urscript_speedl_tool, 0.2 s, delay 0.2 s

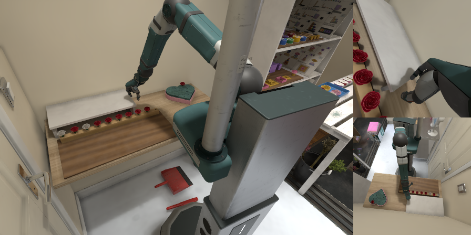R -215 615 969, 9 99 13, -83 0 56, 25, tips 15 19 125, 15 75 125, 6 44 74. Base. Camera 734, 3 61 79, 100 -6 0

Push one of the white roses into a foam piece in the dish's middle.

speedl(in_tool([0.271, 0.086, -0.043, -0.09, 0.01, -0.41]), a=5)
rq_move(188)
set_thumb([0.000, 0.000, 0.000])
set_index([0.000, 0.000, 0.000])
set_middle([0.000, 0.000, 0.000])
set_base([0.000, 0.000, 0.00])
